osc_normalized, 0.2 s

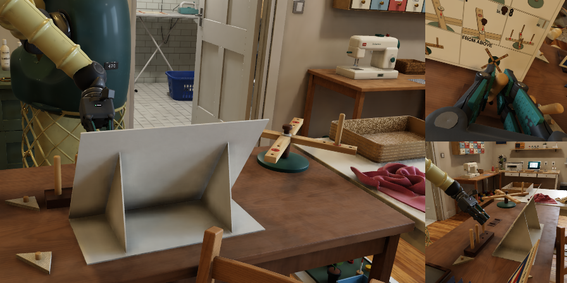R 752 -396 130, 72 -28 -64, -36 -93 0, 15. Camera 1692 -1020 567, -64 69 -33, 71 70 8

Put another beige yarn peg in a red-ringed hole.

[0.081, 0.199, 0.073, 0.002, 0.000, 0.092, 1.00]
